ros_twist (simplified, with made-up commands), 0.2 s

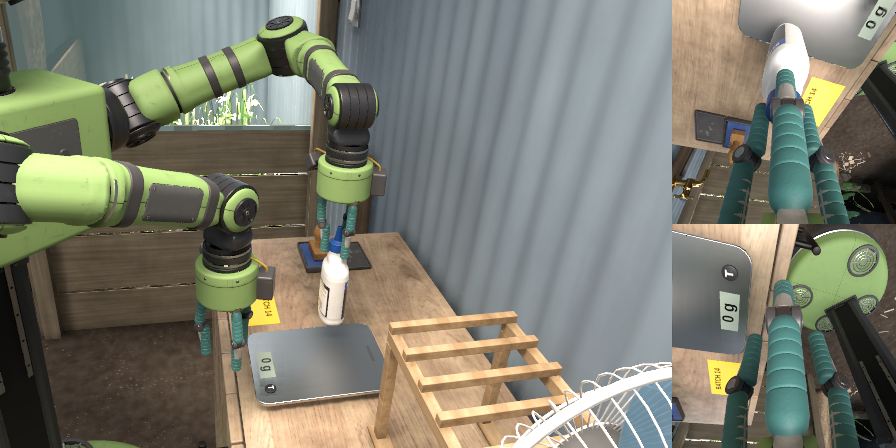R 421 63 102, 0 0 -100, 0 -100 0, 50. L 466 280 192, -1 0 -100, 1 -100 0, 29. Camera 851 -430 643, -43 78 -46, 85 52 7

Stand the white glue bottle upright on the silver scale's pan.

right_twist: {linear: {x: 0.000, y: 0.000, z: 0.000}, angular: {x: 0.00, y: 0.00, z: 0.00}}
right_gripper: {position: 0.050}
left_twist: {linear: {x: 0.088, y: -0.143, z: -0.042}, angular: {x: -0.01, y: 0.00, z: 0.00}}
left_gripper: {position: 0.025}
